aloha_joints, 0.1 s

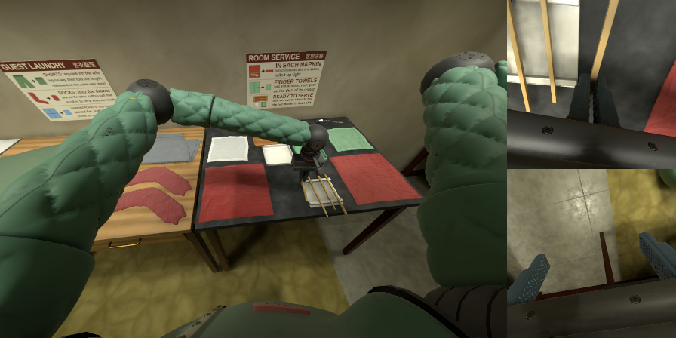R joints 97 31 80 124 81 92 24, 83 -797 1094, 0 0 -100, 0 100 0, 110. L joints 91 1 -105 100 88 -75 91, 579 -277 885, 0 -1 -100, 15 99 -1, 6. Torso joints 671. Base. Head -7 46. Camera 142 -17 1431, 69 -8 -72, -12 -99 0
[1.597, 0.013, -1.825, 1.747, 1.538, -1.306, 1.590, 0.06, 1.702, 0.537, 1.388, 2.165, 1.419, 1.607, 0.427, 1.00, 0.671, 0.000, 0.000, 0.000, -0.122, 0.800]

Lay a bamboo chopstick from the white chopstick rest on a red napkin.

[1.599, 0.062, -1.830, 1.803, 1.527, -1.303, 1.458, 0.06, 1.702, 0.537, 1.388, 2.165, 1.419, 1.607, 0.427, 1.00, 0.672, 0.000, 0.000, -0.001, -0.123, 0.800]
